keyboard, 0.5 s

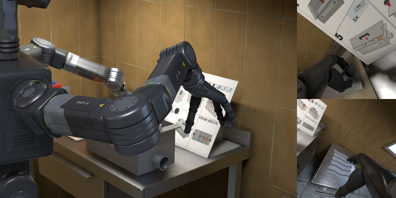R 157 449 1240, 0 100 0, 87 0 49, 96, tips 15 -12 123, 21 106 124, 4 106 125, -13 107 122, -28 104 102. L -103 682 2007, -26 94 22, -65 0 -76, 34, tips 14 -23 124, 24 -71 125, 6 -72 125, -10 -43 56, -22 -42 51. Base. Camera 723, 0 29 96, 100 -1 0

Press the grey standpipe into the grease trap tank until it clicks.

L> a2 r2 w2 k2 q1 l3 z13 thumb 1 12 1 index 0 -10 0 middle 0 -9 1 ring 0 2 4 little -1 1 2
